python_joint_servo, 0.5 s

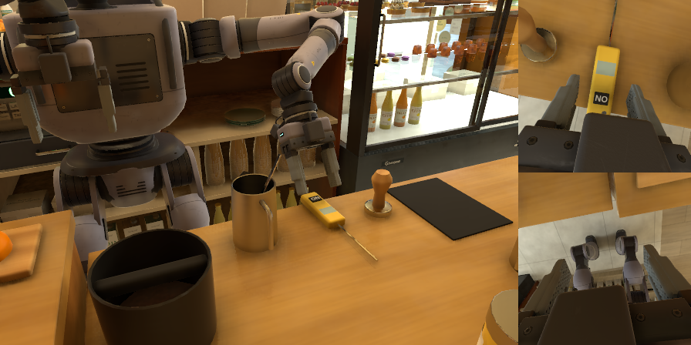R joints 113 16 -92 86 -68 96 -110, 432 -52 1026, 0 0 -100, 0 -100 0, 94. L joints 109 72 -121 120 59 -57 62, 479 345 866, 55 3 -83, 5 -100 0, 62. Torso joints 303. Camera 1041 24 1221, -84 30 -46, 35 94 -3
right.servo_j([1.970, 0.284, -1.599, 1.496, -1.194, 1.681, -1.912])
right.gripper.move(0.094)
left.servo_j([1.904, 1.249, -2.109, 2.089, 1.024, -0.992, 1.082])
left.gripper.move(0.062)
torso.move(0.303)

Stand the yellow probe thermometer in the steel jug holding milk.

right.servo_j([1.972, 0.283, -1.598, 1.494, -1.192, 1.683, -1.913])
left.servo_j([1.892, 1.210, -2.172, 2.048, 0.979, -0.926, 1.123])
left.gripper.move(0.058)
torso.move(0.302)
